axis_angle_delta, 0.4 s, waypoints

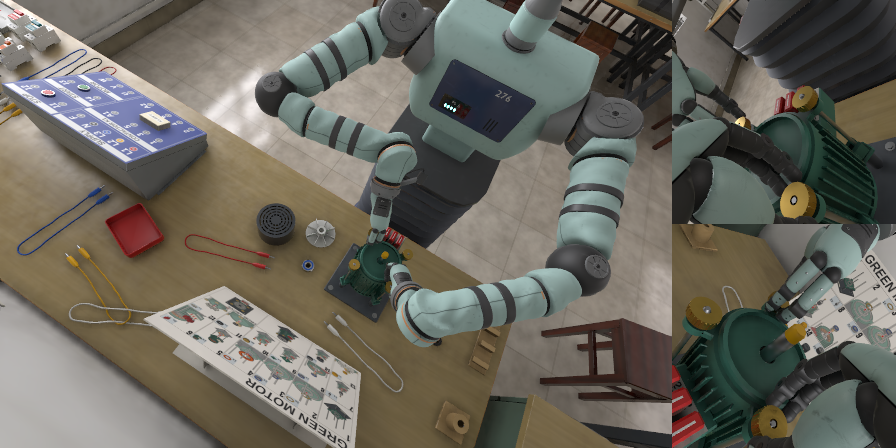R 369 -47 974, -2 1 -100, 94 33 -1, 22, tips 15 22 104, 20 56 105, 5 57 105. L 466 50 974, 0 0 -100, 82 57 0, 25, tips 12 -21 104, 20 -58 105, 5 -58 105. Base. Camera 748 -48 1659, -45 -11 -89, -51 85 15

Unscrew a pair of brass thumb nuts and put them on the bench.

right position: 0.2 0.1 0.2; rotation: -0.02 -0.05 -1.00 19.2; gripper: 2.2; thumb: 0.1 0.0 0.0; index: -0.1 0.1 0.0; middle: 0.0 0.0 0.0
left rotation: 0.01 0.00 -1.00 19.5; gripper: 2.5; thumb: 0.0 -0.1 0.0; index: 0.0 0.0 0.0; middle: 0.0 -0.1 0.0
base: 0.1 0.0 0.0
